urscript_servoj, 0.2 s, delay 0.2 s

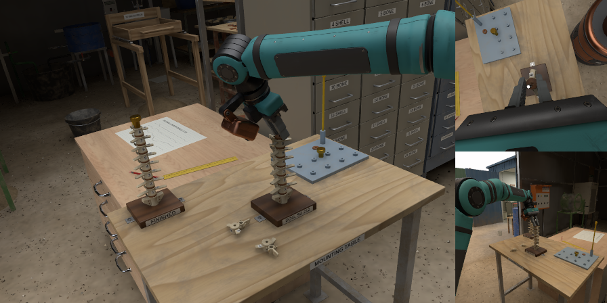R joints -8 22 73 -25 97 -63, 840 14 223, -16 -44 -88, -94 34 0, 22. Camera 338 740 605, 62 -66 -43, -76 -65 -10
servoj([-0.1365, 0.3915, 1.2738, -0.4279, 1.7014, -1.0926])
rq_move(205)

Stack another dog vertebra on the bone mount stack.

servoj([-0.1372, 0.3937, 1.2613, -0.4193, 1.7126, -1.0880])
rq_move(180)
